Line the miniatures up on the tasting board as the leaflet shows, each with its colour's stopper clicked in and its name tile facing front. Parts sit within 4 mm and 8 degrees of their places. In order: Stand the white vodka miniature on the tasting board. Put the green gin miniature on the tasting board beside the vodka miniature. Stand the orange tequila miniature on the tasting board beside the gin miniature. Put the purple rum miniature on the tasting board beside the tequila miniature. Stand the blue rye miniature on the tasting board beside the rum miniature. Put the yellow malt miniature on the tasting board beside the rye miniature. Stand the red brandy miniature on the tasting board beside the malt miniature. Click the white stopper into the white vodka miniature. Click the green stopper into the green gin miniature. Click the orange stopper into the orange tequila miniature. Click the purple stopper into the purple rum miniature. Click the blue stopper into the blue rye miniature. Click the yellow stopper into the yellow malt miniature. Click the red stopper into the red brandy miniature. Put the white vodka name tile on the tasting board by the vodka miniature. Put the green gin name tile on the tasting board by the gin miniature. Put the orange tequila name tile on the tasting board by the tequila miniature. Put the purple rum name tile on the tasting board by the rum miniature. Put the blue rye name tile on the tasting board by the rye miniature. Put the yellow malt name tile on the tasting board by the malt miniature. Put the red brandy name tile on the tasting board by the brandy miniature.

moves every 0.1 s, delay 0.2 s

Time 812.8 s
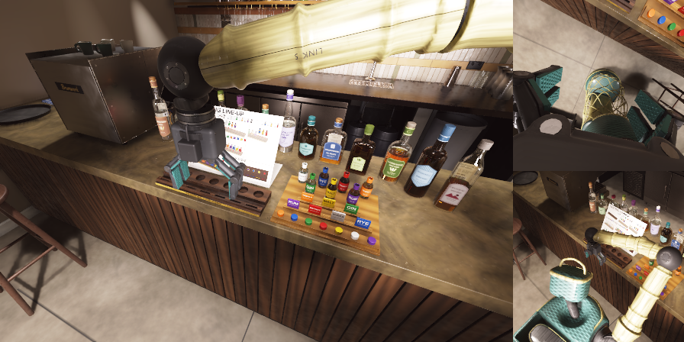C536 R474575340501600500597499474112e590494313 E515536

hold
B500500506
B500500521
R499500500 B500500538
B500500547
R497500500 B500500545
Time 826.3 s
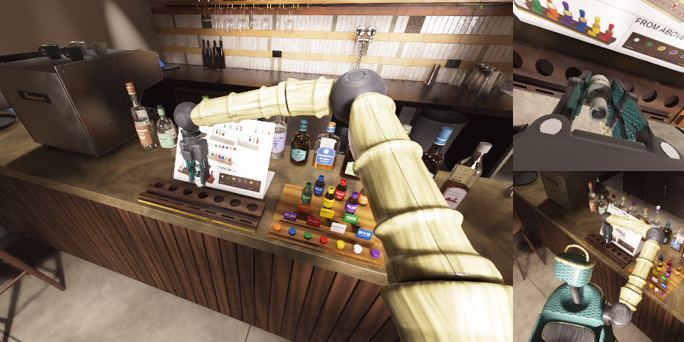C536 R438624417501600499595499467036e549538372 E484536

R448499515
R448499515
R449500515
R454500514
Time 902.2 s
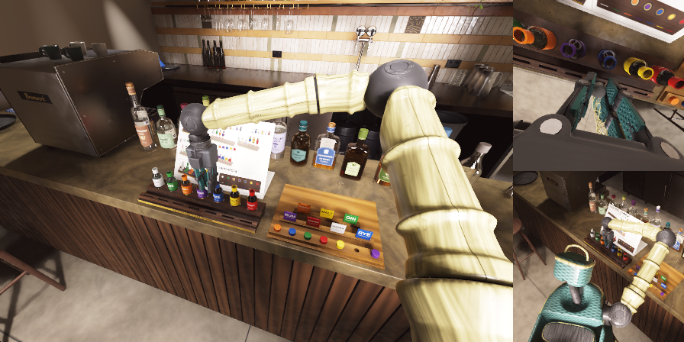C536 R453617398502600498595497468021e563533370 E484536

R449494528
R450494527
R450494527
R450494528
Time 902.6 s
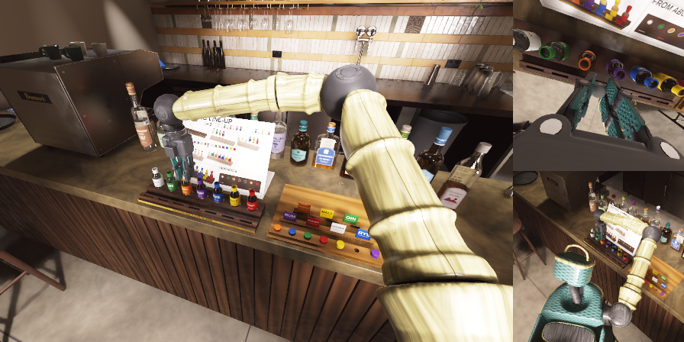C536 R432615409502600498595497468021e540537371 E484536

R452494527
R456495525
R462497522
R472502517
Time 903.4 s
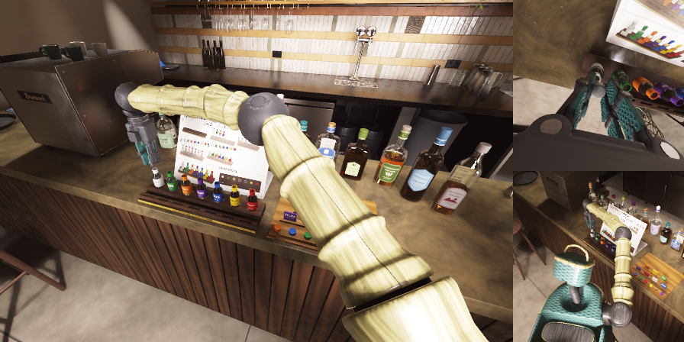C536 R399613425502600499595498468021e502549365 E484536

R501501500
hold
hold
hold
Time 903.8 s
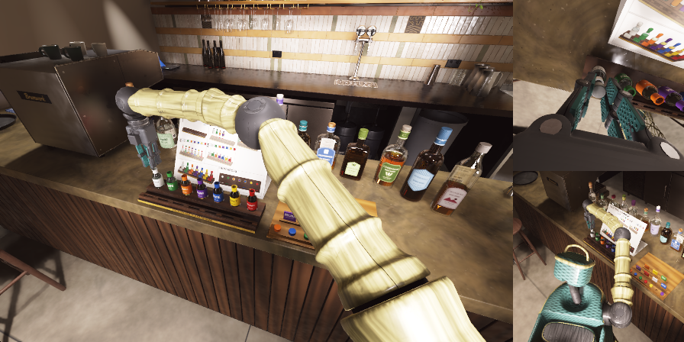C536 R399615426501600500595498468021e502550366 E484536

hold
hold
R501500500
hold
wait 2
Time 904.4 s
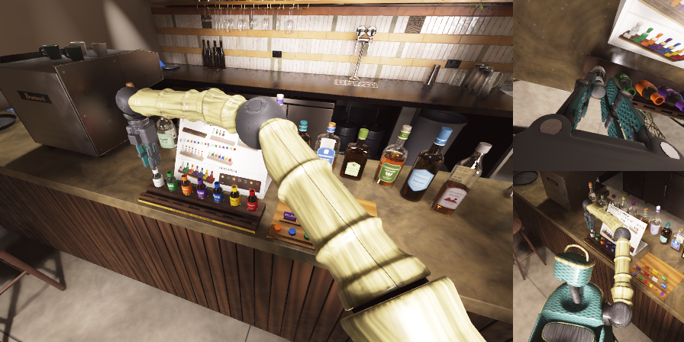C536 R399615426501600500595498468021e503550366 E484536

hold
R500501500
R500503500
R500505500
R500505500
R500505499
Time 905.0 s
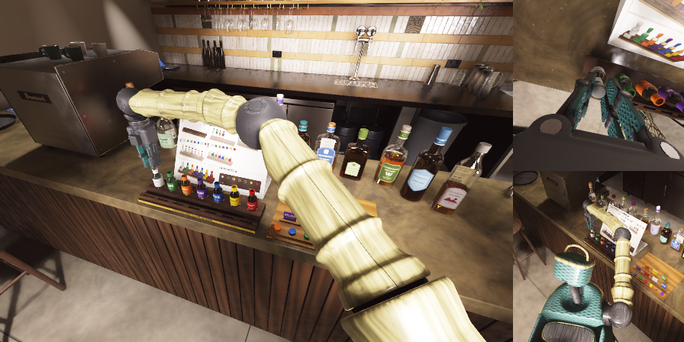C536 R399617426502600500595498468021e503550366 E484536

R500505499
R500506500
R500506500
R500506500
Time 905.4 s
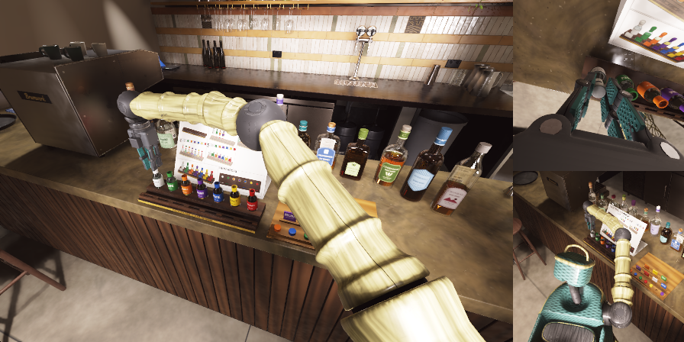C536 R399619426501600500595498468021e503551366 E484536

R500505500
R500506499
R500508500
R500510500
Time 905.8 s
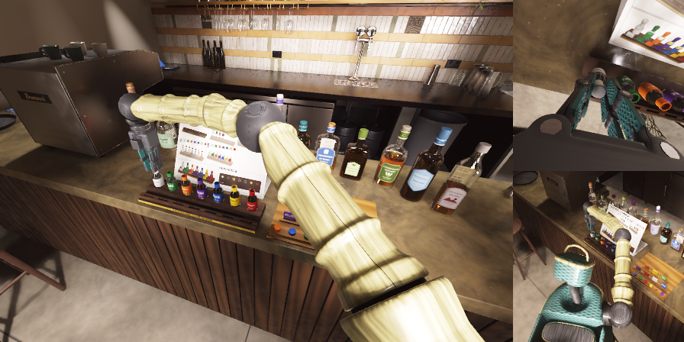C536 R399620426501600500595499468021e503552367 E484536

R500513500
R500515500
R499501501500500500500
R500500501
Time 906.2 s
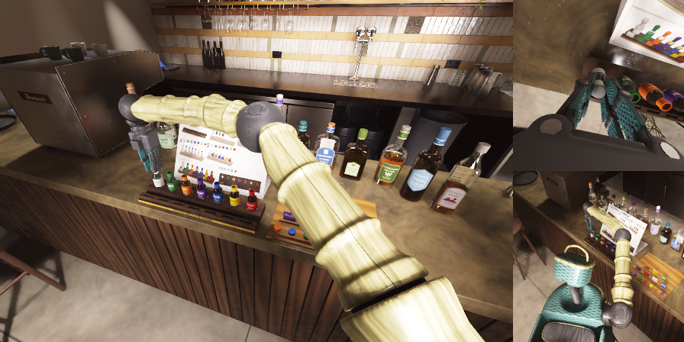C536 R399621427501600500595499468021e502552367 E484536

hold
hold
hold
hold
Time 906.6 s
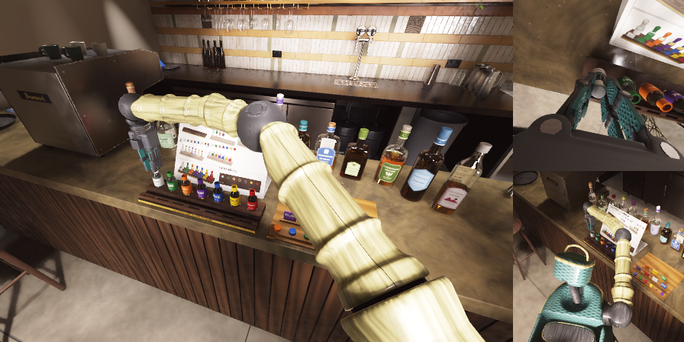C536 R399620426501600500595499468021e503552367 E484536

hold
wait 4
R500501499
hold
hold
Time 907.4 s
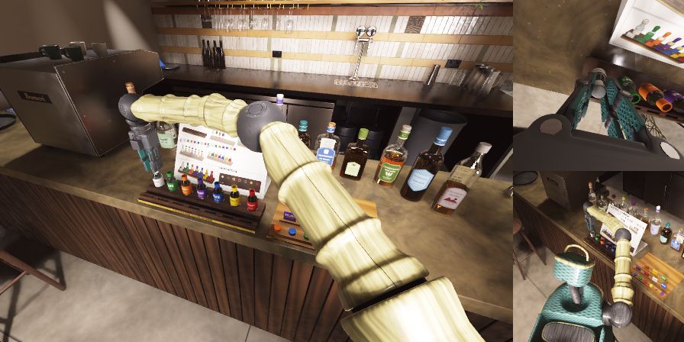C536 R399620426501600500595499468021e503552366 E484536

hold
R500501499499500500515
hold
hold
hold
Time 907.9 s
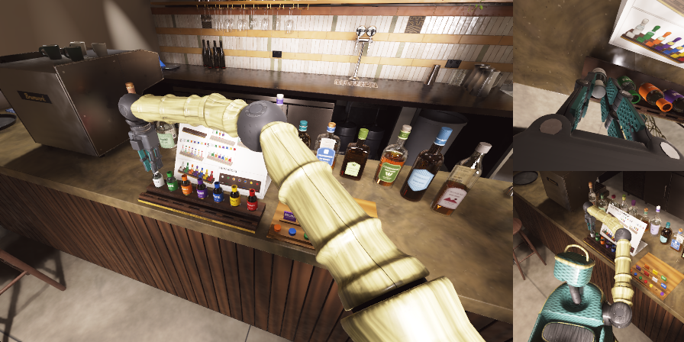C536 R399621426501600500595499468027e503552366 E484536

hold
hold
R500490500
R503481498500500500504
R520482491
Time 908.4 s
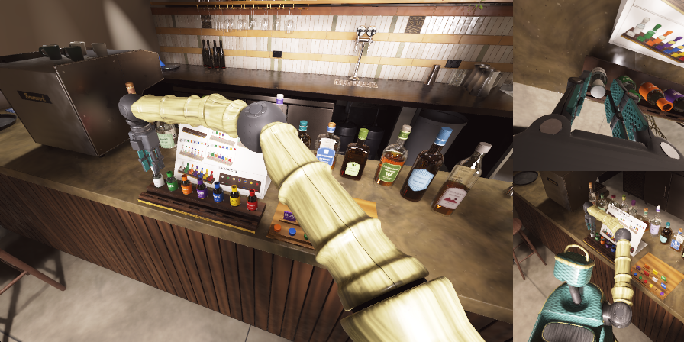C536 R399621426501600499595499468036e503552366 E484536

R539489482
R551495479
R553499477
R552502475
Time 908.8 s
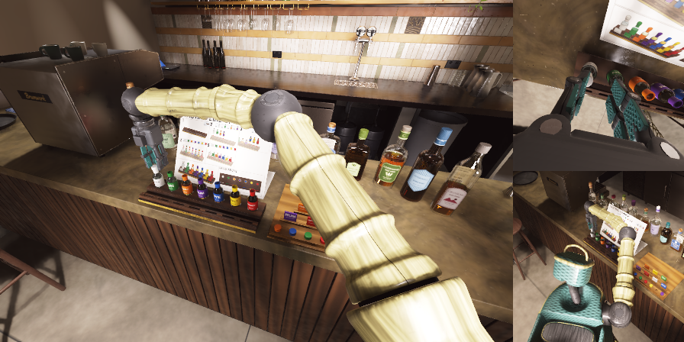C536 R413614420501600500595499468040e521543370 E484536

R552502475
R554502475
R554502476
R553502476
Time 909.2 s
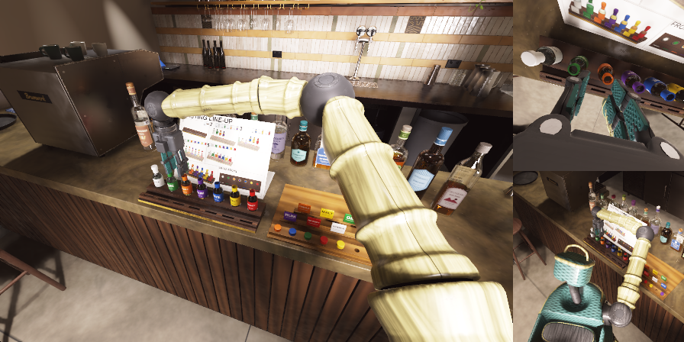C536 R433615411501600500595500468040e548537372 E484536

R553502476
R553502475e553491490
R554503475
R553502476
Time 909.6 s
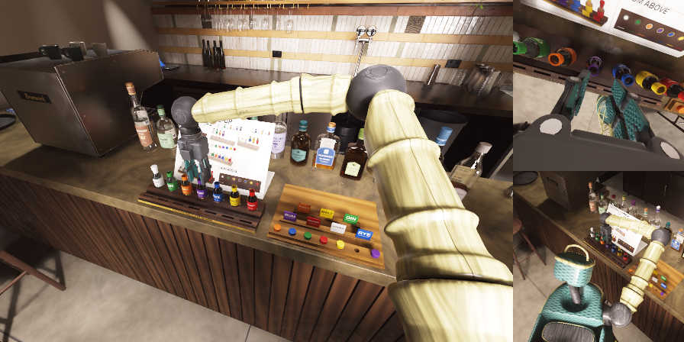C536 R458616399501600500595500468040e572533369 E484536

R553503476
R553503476
R553502476
R553502476
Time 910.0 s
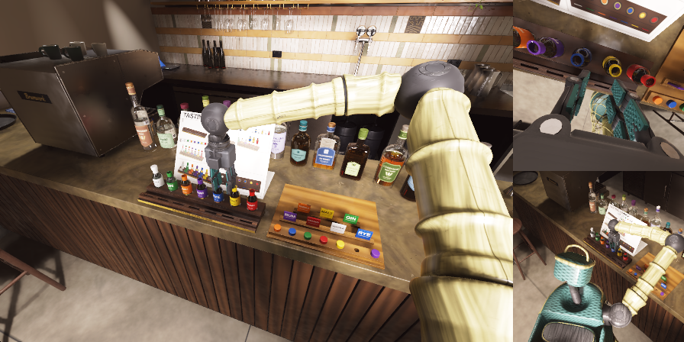C536 R478617390500600500595500468040e595532363 E484536

R553503475
R553502476
R553502476
R554503476
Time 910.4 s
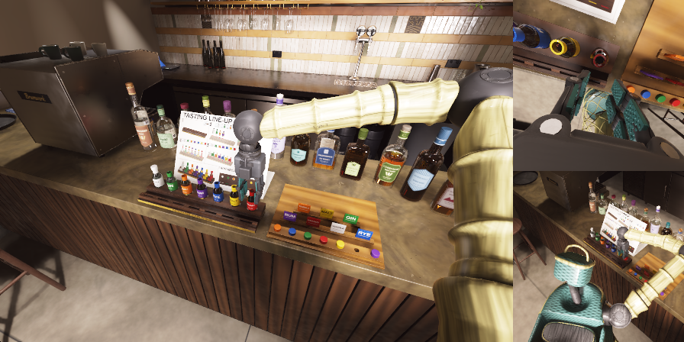C536 R501618380500600500595500468040e618535352 E484536

R554503476e552519465
R553504476e550523463
R550507477e547525462
R541516481
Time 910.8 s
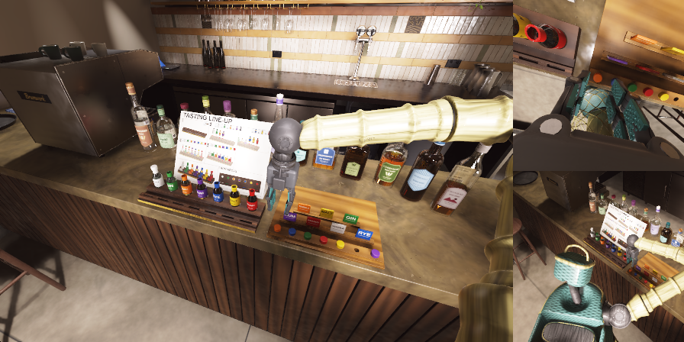C536 R524619370500600500595500468040e641543337 E484536

R531525486
R518529492
R507526496
R501518498
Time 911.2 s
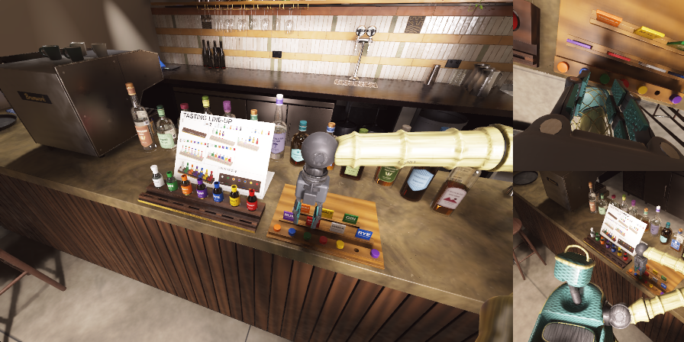C536 R540629363500600499595499468040e653552326 E484536

R500511499500500499500
R500505500
hold
hold
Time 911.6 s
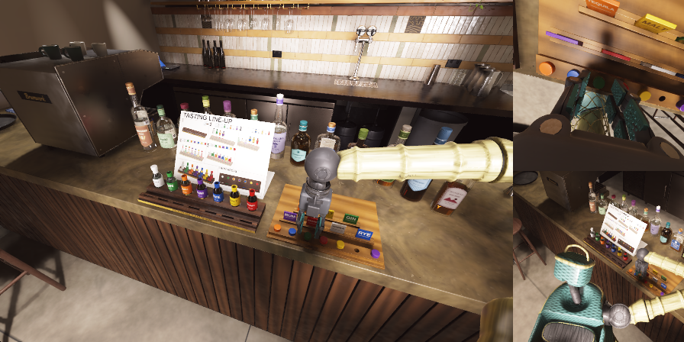C536 R541635362501600499595498468040e653554327 E484536

hold
hold
hold
R499499499
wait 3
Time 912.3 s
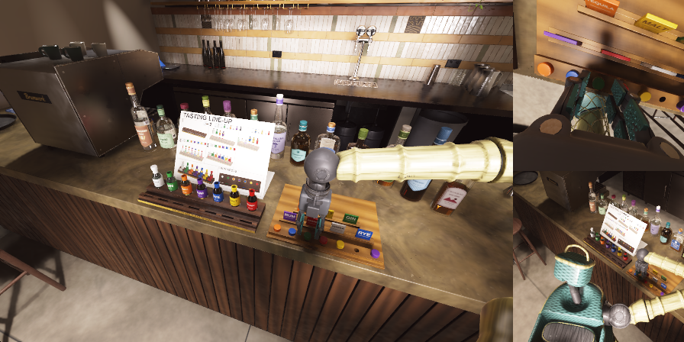C536 R541634362501600499595498468040e653554327 E484536

R499505500
R499510500
R499514500
R500515500
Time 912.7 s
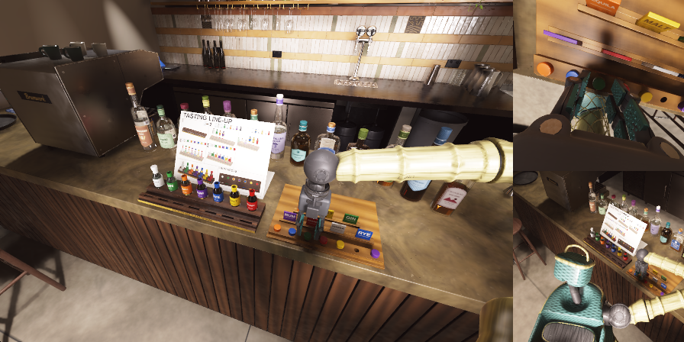C536 R541637362501600499595498468040e652554328 E484536

R500512500
R499507500
R499503499
hold
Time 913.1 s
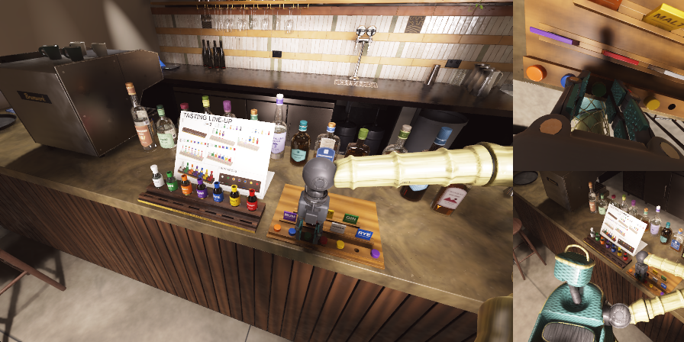C536 R541642362501600499595498468040e652555329 E484536

hold
R500500500500500500472
hold
hold
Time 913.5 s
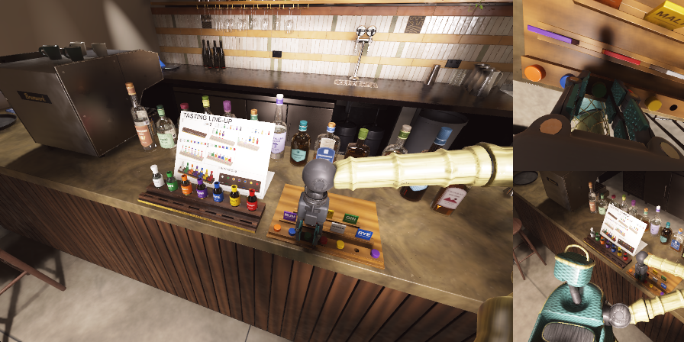C536 R541642362501600499595498468039e652555329 E484536

hold
hold
hold
R499490500
R496481500
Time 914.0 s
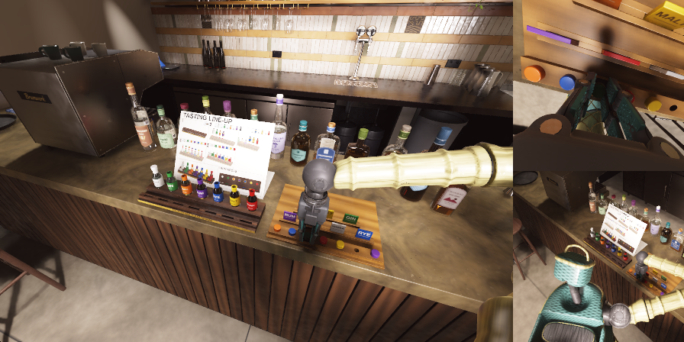C536 R541642362501600499595498468021e652555329 E484536

R484473504e491489509
R470472509e477481522
R456479515500500500500
R449487518
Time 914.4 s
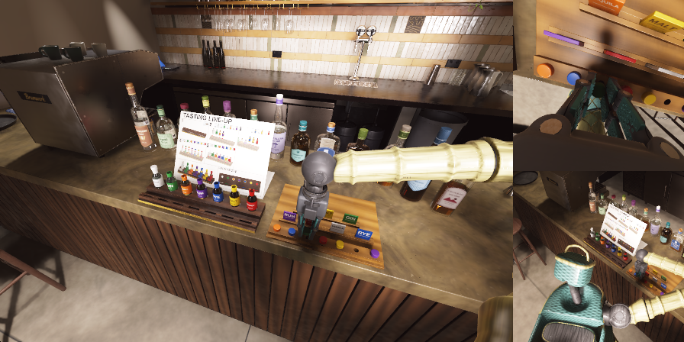C536 R536634364501600499595499468021e647550333 E484536

R447491517
R447491517
R447491518
R447491518e451489528
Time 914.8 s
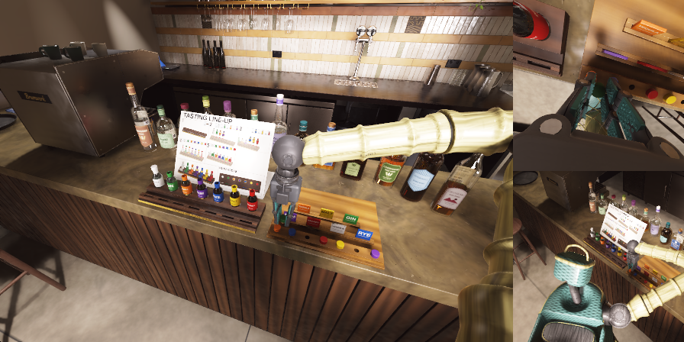C536 R513627372502600499595498468021e626540349 E484536

R448491518e452492525
R448491519e451493523
R449491521
R449491522
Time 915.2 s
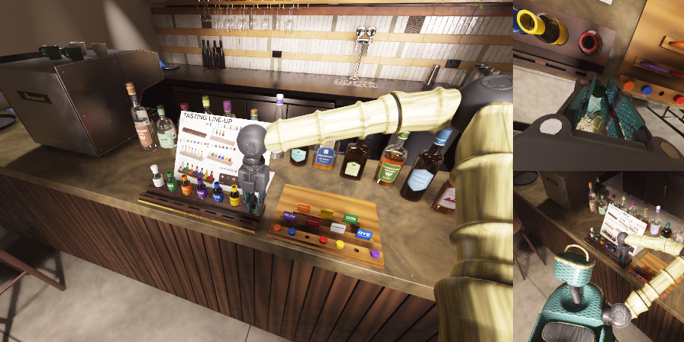C536 R493624378502600499595498468021e604535360 E484536

R449491523
R450492524
R451492526
R452491527
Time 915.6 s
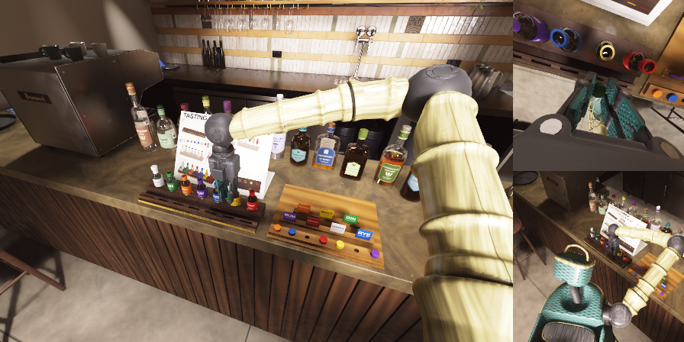C536 R471620388502600499595498468021e582533367 E484536

R452491528
R453492528
R453492529
R453492530
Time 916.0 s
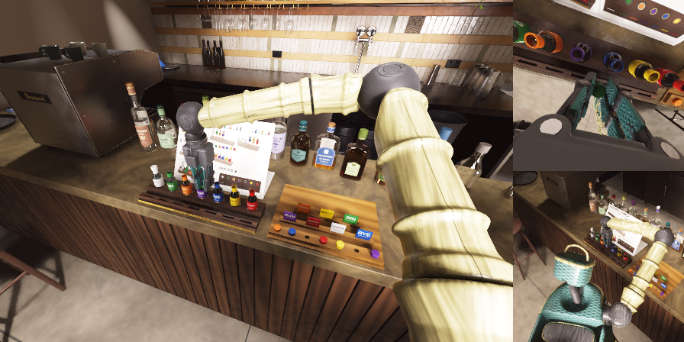C536 R450617399502600498595498468021e561534371 E484536

R454492529
R455492529
R459492526
R465495522
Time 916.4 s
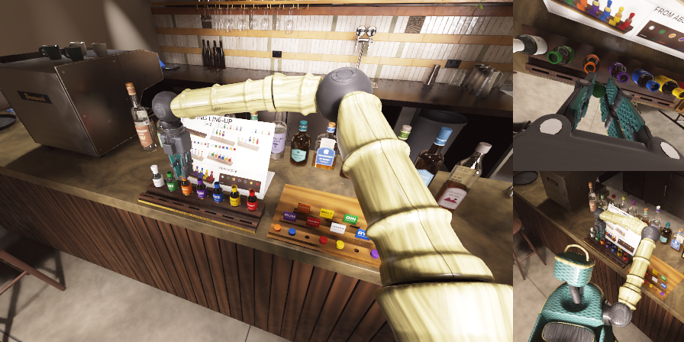C536 R430613411502600498595498468021e539538372 E484536

R475501517
R484507512
R493509507
R499508503
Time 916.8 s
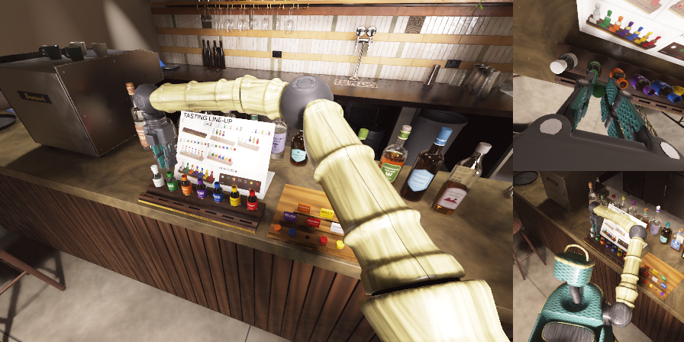C536 R416612419501600499595498468021e524542371 E484536

hold
R501501500
hold
hold
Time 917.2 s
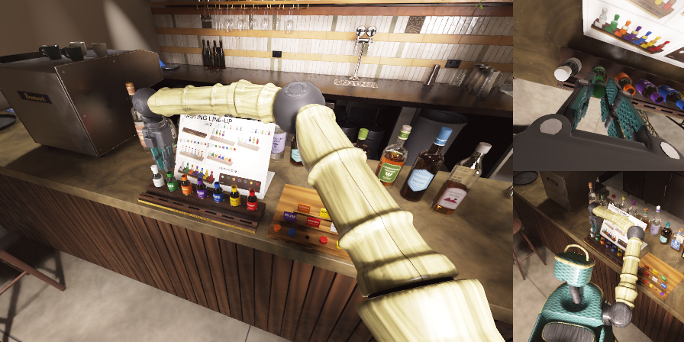C536 R415615421501600500595499468021e524543371 E484536

hold
hold
R501501500
hold
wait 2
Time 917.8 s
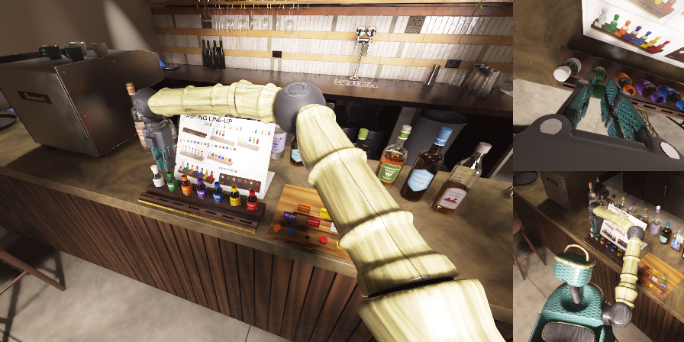C536 R415615421501600500595499468021e524543371 E484536

R500500499
R500502500
R501504500
R500506500
R500506500
R500505499
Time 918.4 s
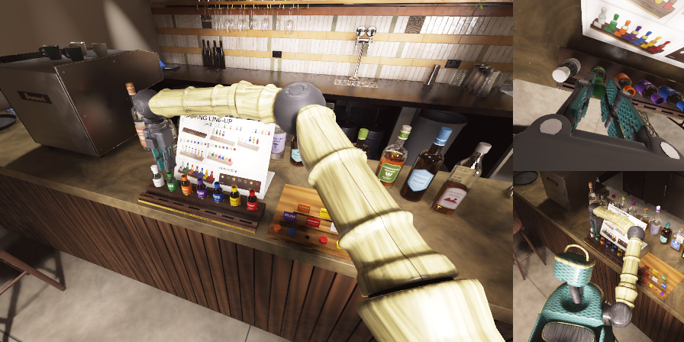C536 R416616421501600500595499468021e524544371 E484536

R500505499
R500505500
R500505500
R500505500
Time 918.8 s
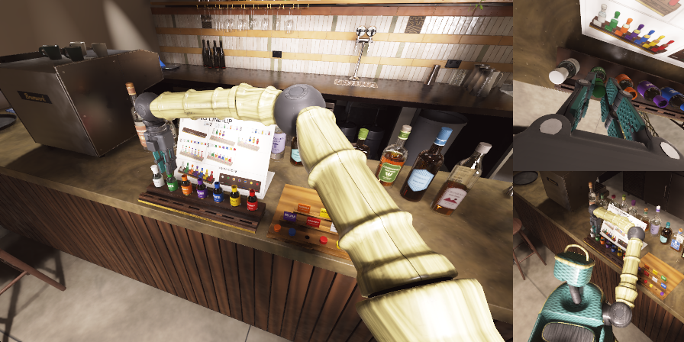C536 R416619421501600500595499468021e524545371 E484536

R500505500
R500506500
R500509500
R500511500
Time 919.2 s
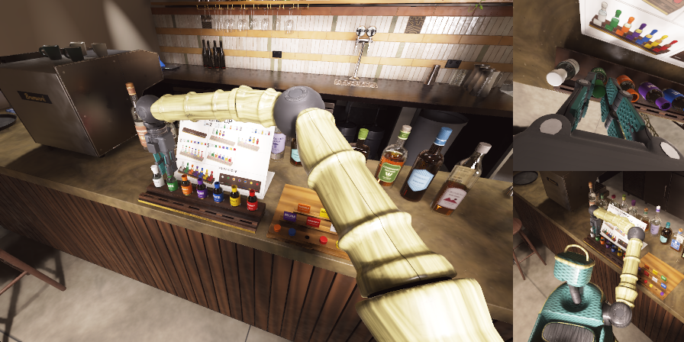C536 R415620421501600500595499468021e524546372 E484536

R500513500
R500516500
R500500501
hold
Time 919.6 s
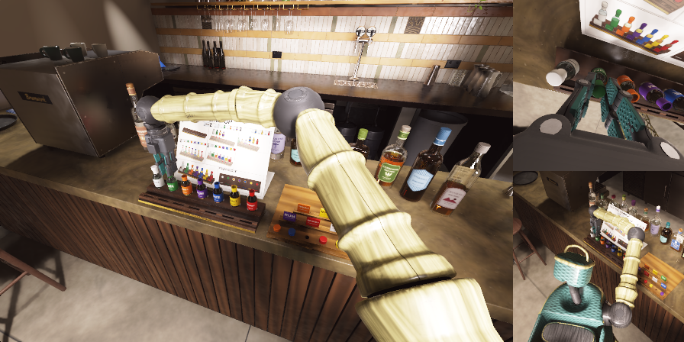C536 R415621421501600500595499468021e524546372 E484536

R500501501500500500500
hold
R500500499
hold
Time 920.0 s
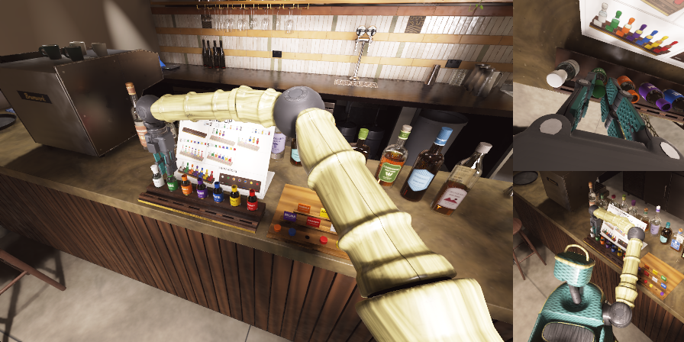C536 R416620421501600500595499468021e524546372 E484536

R500501499
hold
R500500499
hold
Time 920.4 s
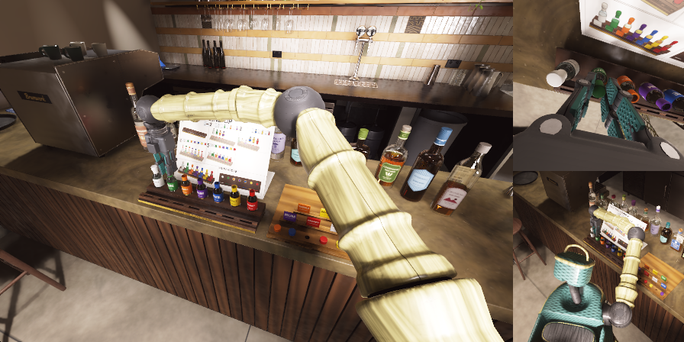C536 R416620421501600500595499468021e524546372 E484536

hold
R500500499500500500515
hold
hold
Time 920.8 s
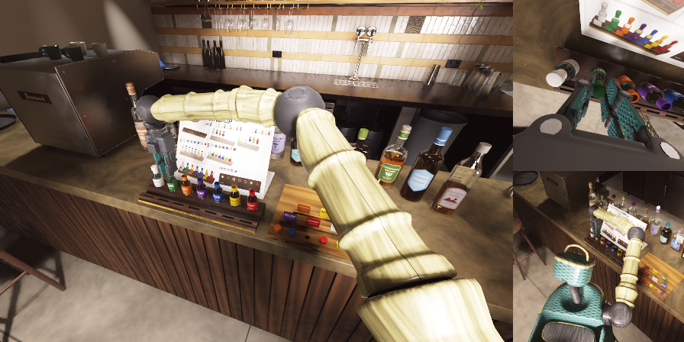C536 R416620421501600500595499468024e524545372 E484536

hold
hold
hold
R500491500
R503483498500500500504
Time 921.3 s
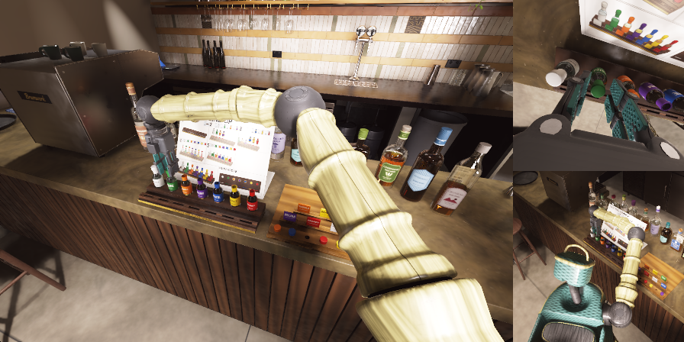C536 R416620421501600500595499468036e524546372 E484536

R518482490
R536489482
R548496478
R551501476
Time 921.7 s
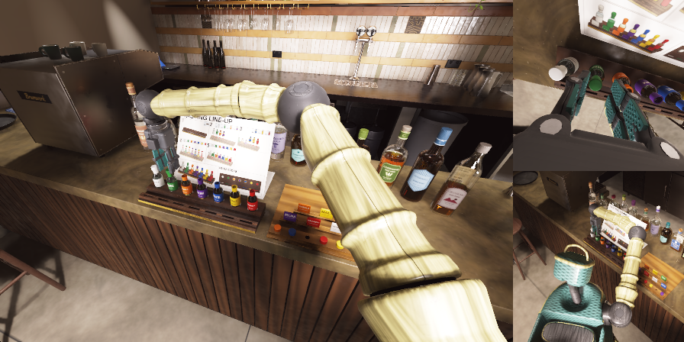C536 R423615417501600501595499468040e534540372 E484536

R550504474
R550504474
R551503474
R552503475
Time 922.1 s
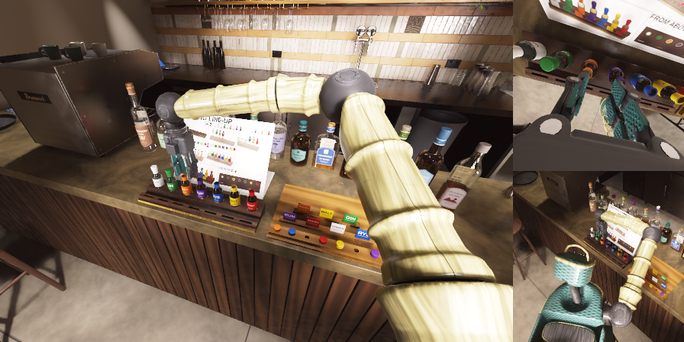C536 R442616407501600501595500468040e558535371 E484536

R551504474
R551504474
R551503475
R551503475
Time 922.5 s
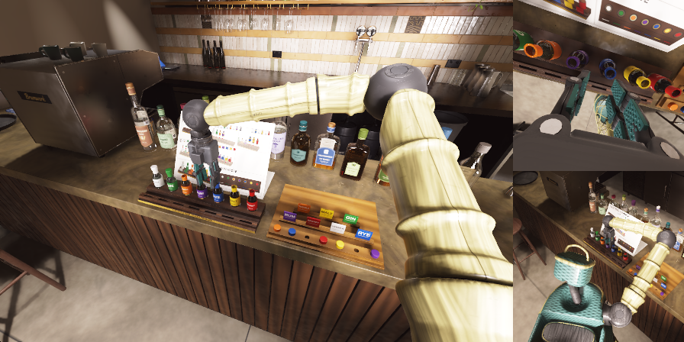C536 R467617395500600501595500468040e581533367 E484536

R551503475
R551504474
R550504474
R551504474
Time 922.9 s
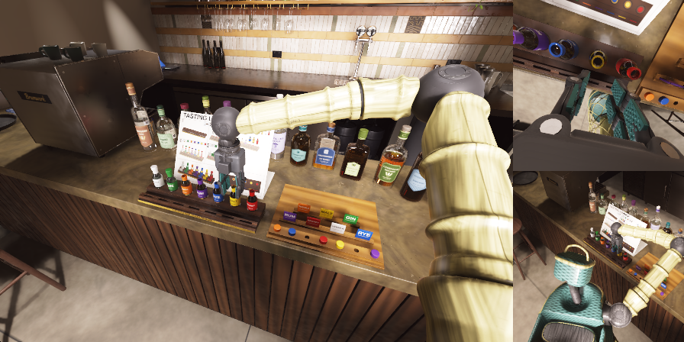C536 R486618386500600501595500468040e603534360 E484536

R550506475499500499500
R548509476
R538518481
R527526487
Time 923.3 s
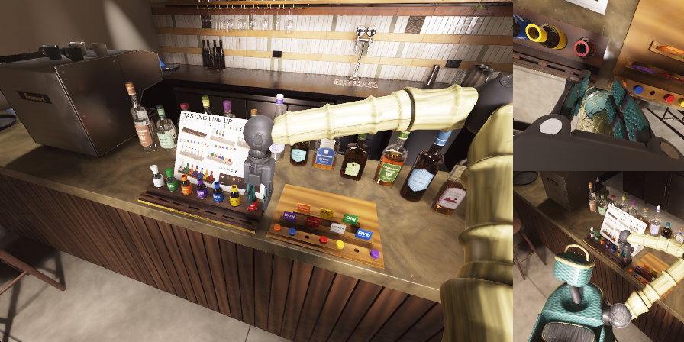C536 R509621374500600500595500468040e624538349 E484536

R515529493
R506525496
R502518498
R500511499
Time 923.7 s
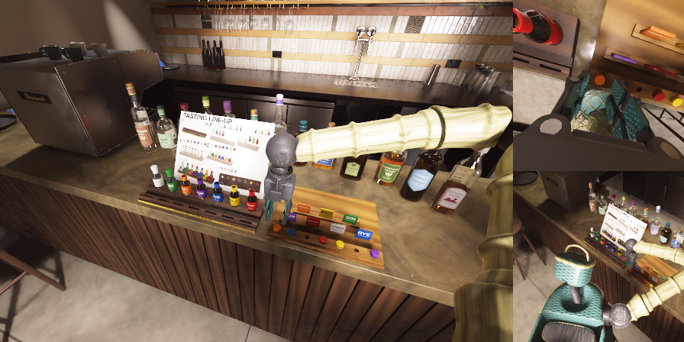C536 R517631370501600500595499468040e631543346 E484536

R499504500
R499501500
hold
hold
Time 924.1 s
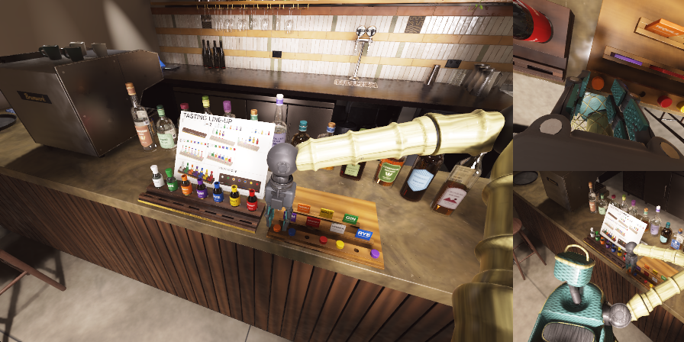C536 R517635370501600499595499468040e630544347 E484536

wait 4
R499505499
R498510499
R499514500e498508504
R500515500e498509504
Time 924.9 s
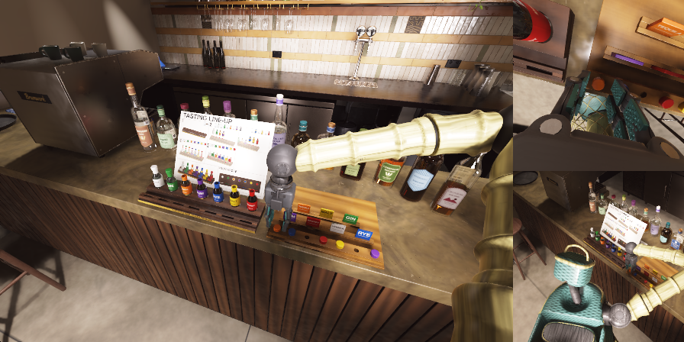C536 R517638370501600499595499468040e630545347 E484536

R500512500e498506503
R499507500500500500500e499503502
R499503500
hold
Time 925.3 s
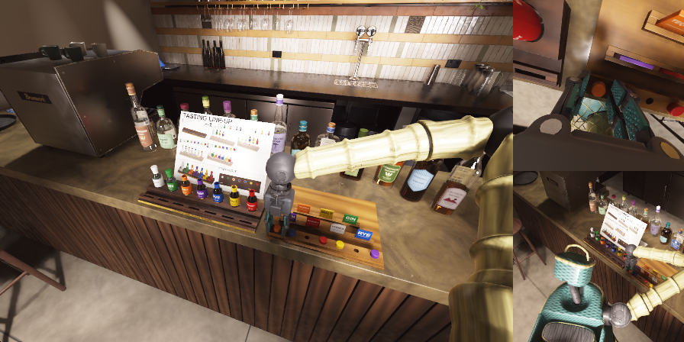C536 R517643370501600499595499468040e629548349 E484536

R500499499500500500473
hold
hold
hold
